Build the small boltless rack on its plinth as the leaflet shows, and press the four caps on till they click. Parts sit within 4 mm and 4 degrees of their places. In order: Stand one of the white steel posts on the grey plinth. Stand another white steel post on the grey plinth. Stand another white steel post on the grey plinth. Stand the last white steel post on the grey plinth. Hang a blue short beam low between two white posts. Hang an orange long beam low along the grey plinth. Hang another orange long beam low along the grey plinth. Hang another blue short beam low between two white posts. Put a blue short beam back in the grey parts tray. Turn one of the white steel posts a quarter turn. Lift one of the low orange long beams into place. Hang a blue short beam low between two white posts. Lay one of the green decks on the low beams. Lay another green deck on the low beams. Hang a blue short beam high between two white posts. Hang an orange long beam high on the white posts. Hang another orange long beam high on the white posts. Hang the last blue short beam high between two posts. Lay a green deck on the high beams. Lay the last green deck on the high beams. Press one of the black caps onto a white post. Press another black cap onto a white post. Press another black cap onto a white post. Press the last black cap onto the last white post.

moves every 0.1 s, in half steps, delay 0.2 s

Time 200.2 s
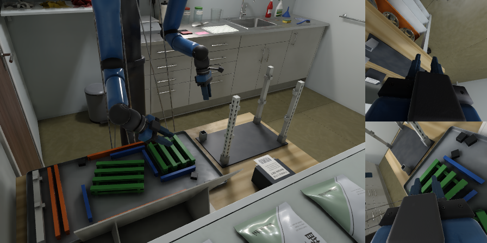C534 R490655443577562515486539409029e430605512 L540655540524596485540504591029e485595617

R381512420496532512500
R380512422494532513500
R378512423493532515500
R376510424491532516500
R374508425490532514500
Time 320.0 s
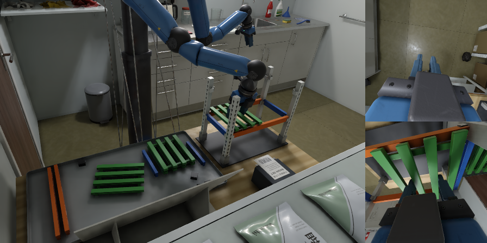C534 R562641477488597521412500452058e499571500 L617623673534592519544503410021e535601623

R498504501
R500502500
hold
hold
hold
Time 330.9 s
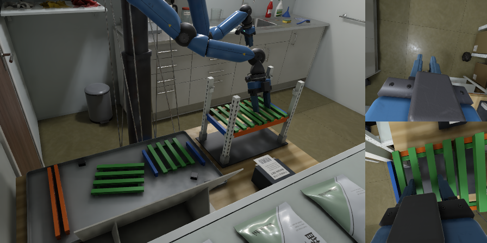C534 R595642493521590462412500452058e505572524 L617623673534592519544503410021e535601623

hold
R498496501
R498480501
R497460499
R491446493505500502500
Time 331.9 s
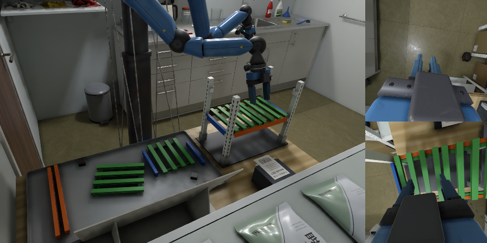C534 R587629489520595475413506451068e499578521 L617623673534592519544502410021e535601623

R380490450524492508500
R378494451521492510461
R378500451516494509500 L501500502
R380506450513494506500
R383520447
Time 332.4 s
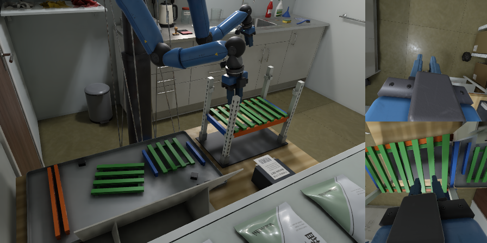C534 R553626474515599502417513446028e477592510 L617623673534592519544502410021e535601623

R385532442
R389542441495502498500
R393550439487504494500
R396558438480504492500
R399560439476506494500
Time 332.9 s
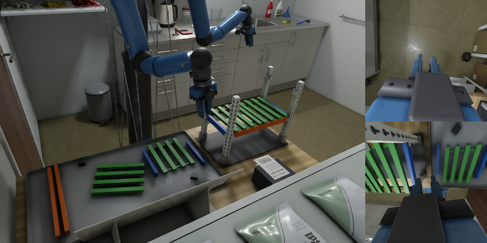C534 R522635459517599501417514445020e457600512 L617623673534592519544503410021e535601623

R398562442475508494500
R398564442472508493500
R398564442470510494500
R400564443471510496500
R412562451471510498500
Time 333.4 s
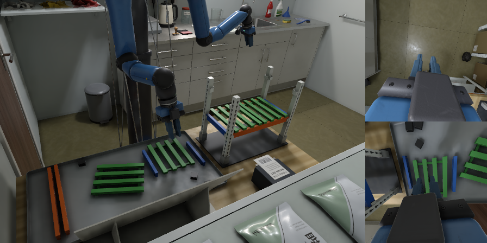C534 R494652443522595477415507449020e440605525 L617623673534592519544502410021e535601623

R429558462476508498500
R455548476484506497500
R479538489491504499500
R492522496
R497508499498500501500
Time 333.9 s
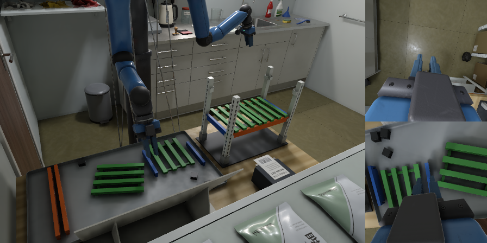C534 R479665435523589460412501453020e436605532 L617623673534592519544502410021e535601623

hold
hold
hold
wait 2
R499510503
R497520503
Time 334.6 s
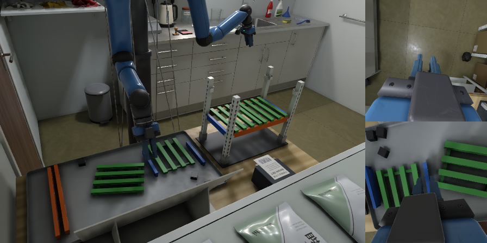C534 R478667435522588459412500453020e435605532 L617623673534592519544503410021e535601623

R497524503
R498524501
R500528500
R500530500
R500524500
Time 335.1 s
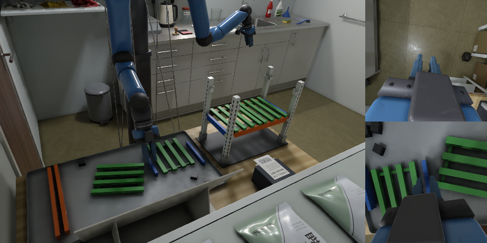C534 R478673435522588459412500453020e436605532 L617623673534592519544503410021e535601623

R500516500500500500480
R500508500
hold
hold
hold
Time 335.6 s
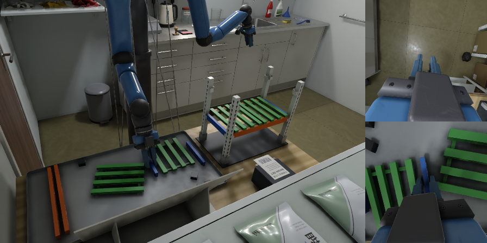C534 R478678435522588459412500453020e436605531 L617623673534592519544503410021e535601623

hold
R500496500
R500480500
R500458500
R500436500
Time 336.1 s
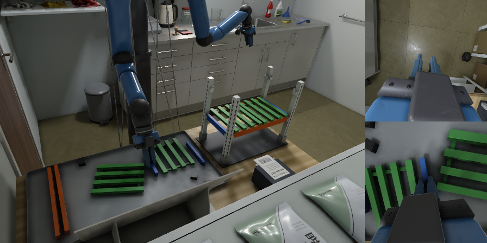C534 R478676435522588459412500453011e436605531 L617623673534592519544503410021e535601623

R505418502
R528404507498498501500
R552398513496496501500
R573400518496494501500
R585404524494494502500
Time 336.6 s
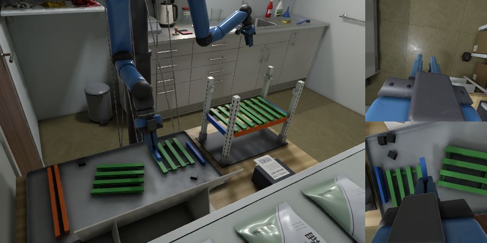C534 R482656436522588458412499452011e435605533 L617623673534592519544503410021e535601623

R592408526494494502500
R595410527492494501500
R594410530491496499500
R592410530490498497500
R592408530490498495500
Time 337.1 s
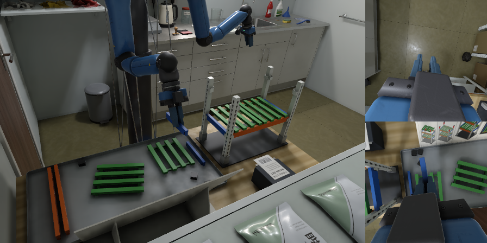C534 R508628444523585453415494448011e442605526 L617623673534592519544503410021e535601623

R593408532490498495500
R591410535491500493500
R588414538493502492500
R580426543497504492500
R568442545502504493500
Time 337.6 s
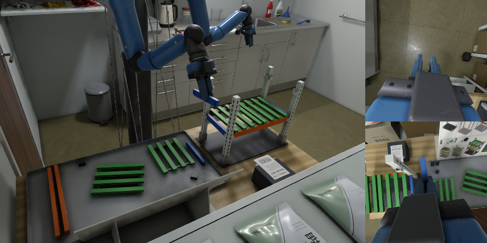C534 R530606452527580446414494449011e455602520 L617623673534592519544503410021e535601623

R546462539504504492500
R527478528504504494500
R512488515
R501496504502500499500
R499500498502500499500
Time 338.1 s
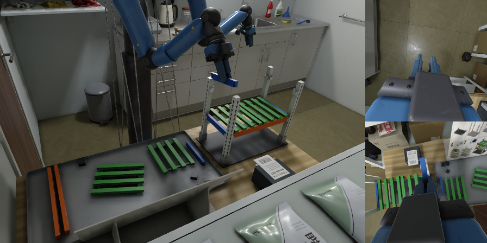C534 R544594462529579446412499452011e470597518 L617623673534592519544503410021e535601623

hold
hold
hold
hold
R500500500500504500500
R500502500
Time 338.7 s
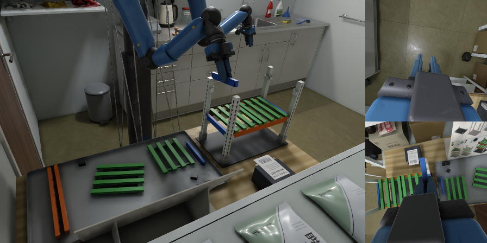C534 R544594462529579446412500452011e470597518 L617623673534592519544503410021e535601623

R500514500500502500500
R500526500
R497530503
R496528506
R498526505
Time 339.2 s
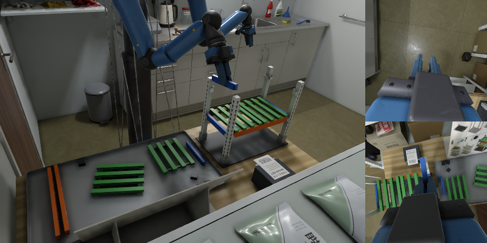C534 R545598462528579446411500454011e469598519 L617623673534592519544503410021e535601623

R499526503503500501500
R500534500518500508500
R501538497529500515500
R501528497521500511500
R501514497
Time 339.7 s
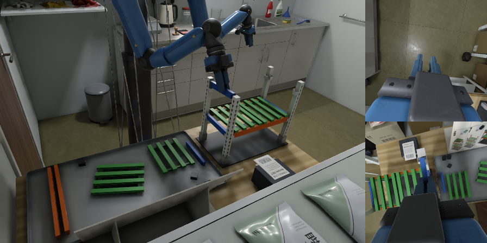C534 R544608462523586455411500454011e468598517 L617623673534592519544502410021e535601623

R500510500
R498510501500500500500
R499512503
R498514501
R500512500
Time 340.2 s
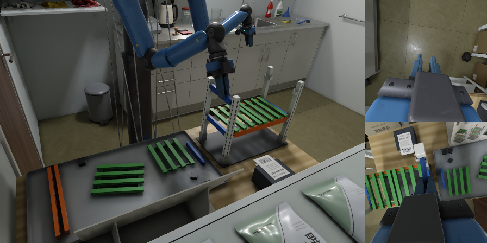C534 R544611462522588458411500454011e469597517 L617623673534592519544503410021e535601623

R500508500
R500502500
hold
hold
hold
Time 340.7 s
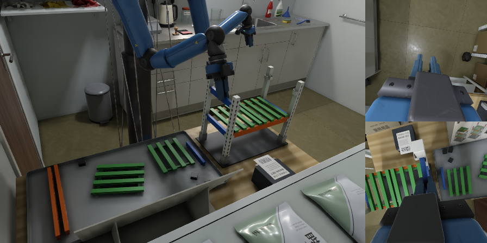C534 R544613462522588458411500454011e468598517 L617623673534592519544503410021e535601623

hold
R500500500500500500510
hold
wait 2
R500490500
R500472500
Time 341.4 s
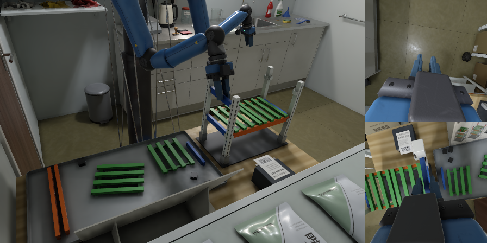C534 R544613462522588458411500454021e468598517 L617623673534592519544503410021e535601623

R499452498
R497438497
R485442476501498502497
R463466439501496504500
R444492412503492503500
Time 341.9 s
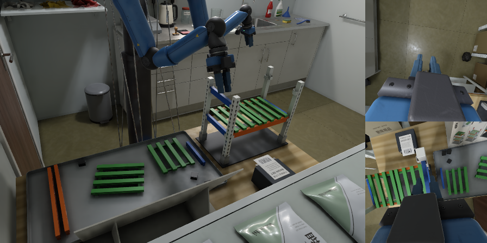C534 R544604462522588458411500454021e471596515 L617623673534592519544503410021e535601623

R434514401501490504500
R430528396501492502500
R431534398500492500500
R432534401497492499500
R433532403495492498500
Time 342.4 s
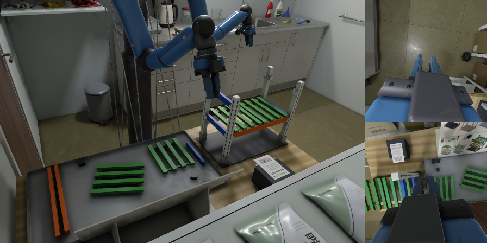C534 R530603439522590462415499448018e467595505 L617623673534592519544503410021e535601623

R432532401494494496500
R431532399494494496500
R436530406494494496500
R444526416493496494500
R455518435493498494500
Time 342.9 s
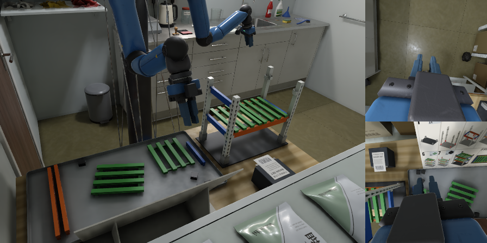C534 R509613409528588460419499441018e456594495 L617623673534592519544502410021e535601623

R470510458495498498500
R483506476
R495502491497500499500
hold
R500498500500500500500
